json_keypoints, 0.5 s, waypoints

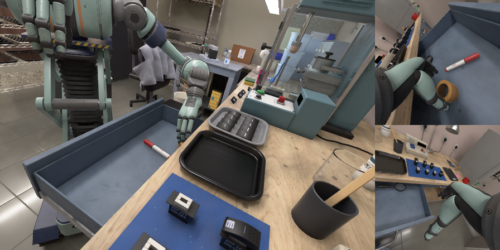R 451 47 345, 0 0 -100, 100 0 0, 96, tips 15 -12 123, 21 106 124, 4 106 125, -13 107 122. L 437 382 79, 12 13 -98, -77 64 0, 87, tips 15 4 124, 21 -98 126, 4 -98 125, -12 -99 122. Camera 903 139 431, -76 40 -52, 36 92 18
{"right": {"points": [451.2, 47.6, 465.2, 393.3, 47.4, 345.2, 509.3, 47.5, 345.2], "thumb": [14.9, -12.0, 123.1], "index": [21.1, 105.6, 124.2], "middle": [3.9, 106.3, 125.3], "ring": [-12.6, 106.7, 121.6]}, "left": {"points": [422.8, 366.0, 196.8, 395.3, 416.2, 78.4, 477.9, 348.0, 78.8], "thumb": [15.2, 4.4, 124.1], "index": [21.0, -97.5, 125.7], "middle": [4.1, -97.8, 125.2], "ring": [-12.4, -98.9, 121.6]}}

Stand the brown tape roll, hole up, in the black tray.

{"right": {"points": [451.1, 47.6, 465.2, 393.2, 47.4, 345.2, 509.2, 47.5, 345.3]}, "left": {"points": [418.5, 370.3, 172.7, 392.2, 420.5, 54.1, 474.4, 351.4, 55.2], "thumb": [15.2, 5.0, 124.4], "index": [21.0, -97.7, 125.6], "middle": [4.1, -98.0, 125.2], "ring": [-12.5, -98.1, 121.6]}}
